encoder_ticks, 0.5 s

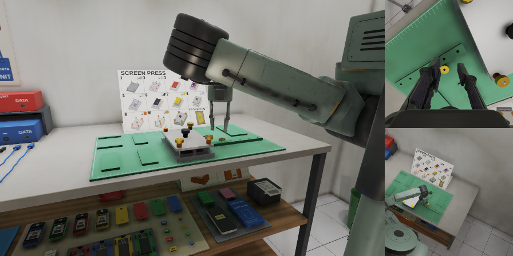R joints -79 109 80 117 68 90 -10, 620 117 79, -1 0 -100, 51 86 -1, 34. Torso joints 592. Base. Camera -40 462 284, 90 -33 -28, -34 -94 1
1151,3289,2957,3383,2823,3074,1936,34,592,0,0,2048

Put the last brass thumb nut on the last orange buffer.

1216,3273,2987,3358,2855,3059,1365,34,591,0,0,2048
